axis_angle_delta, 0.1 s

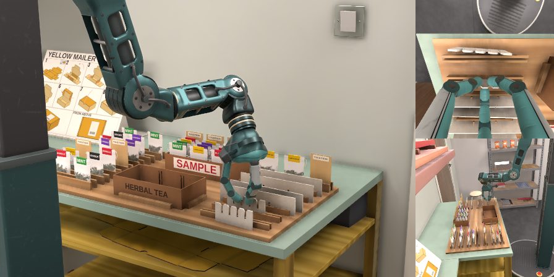R 417 -79 60, 0 0 -100, 21 98 0, 12, tips 0 -14 152, 13 8 152, -12 7 153. Base. Camera -599 -1185 614, 61 75 -27, 77 -64 -1

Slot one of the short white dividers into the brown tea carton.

position: 0.0 0.0 -0.2; rotation: 0.04 -0.72 0.69 0.1; gripper: 0.0; thumb: 0.0 0.5 0.0; index: -0.4 -0.2 0.0; middle: 0.5 -0.3 0.0
base: 0.0 0.0 0.0
